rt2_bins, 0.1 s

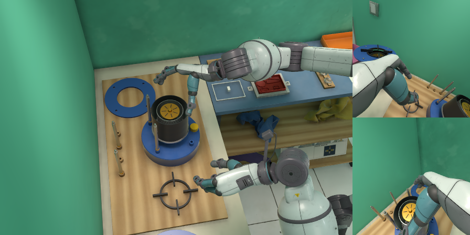R 818 -306 1080, 55 36 -75, 54 -84 0, 119, tips 21 -27 144, 30 147 144, 6 144 146. L 734 -14 1079, 49 -59 -64, -77 -64 0, 31, tips 21 -23 153, 22 -94 155, 9 -55 93. Base. Camera 852 490 2049, -3 -59 -81, -100 7 -1

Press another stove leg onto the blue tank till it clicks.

0 128 128 128 128 128 128 0 128 128 128 128 128 128 128 128 128 128 128 128 128 128 128 188 128 128 128 128 128 128 128 128 128 128 128 128
